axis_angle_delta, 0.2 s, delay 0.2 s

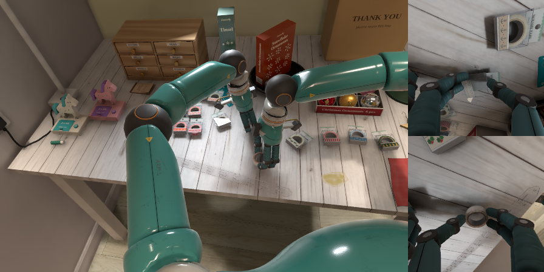R 480 12 34, -3 19 -98, -100 -7 2, 35, tips 0 -26 145, 12 25 146, -12 26 146. L 620 9 35, 0 -18 -98, 100 -2 0, 36, tips 0 27 145, 12 -21 145, -12 -29 147. Camera 29 161 697, 65 0 -76, -16 -98 -13

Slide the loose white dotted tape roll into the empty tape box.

right position: 5.3 -3.2 -0.1; rotation: 0.01 0.05 1.00 7.3; gripper: 2.0; thumb: 0.0 0.5 -0.1; index: 0.0 -0.5 -0.1; middle: 0.0 -0.5 -0.1
left position: -4.4 4.9 -0.5; rotation: -0.02 0.04 -1.00 6.9; gripper: 2.1; thumb: 0.0 -0.8 -0.2; index: 0.0 0.1 0.0; middle: 0.0 1.0 -0.2
